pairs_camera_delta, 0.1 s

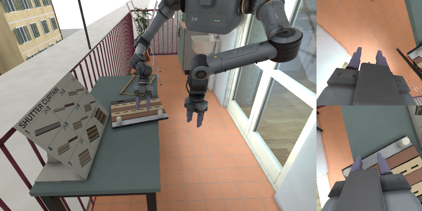R -84 14 994, -3 100 -5, -100 -2 8, 46. L 172 77 874, 3 84 54, -70 -37 61, 46. Base. Camera 639, -3 -84 -54

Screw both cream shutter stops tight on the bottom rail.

R: position x=-30 y=+6 z=-6 rotation rx=+8.2 ry=-4.1 rz=-3.3 | L: position x=-38 y=-19 z=+33 rotation rx=+0.1 ry=+1.7 rz=+1.1 | base forward=+0 left=+0 turn_left=+0.0
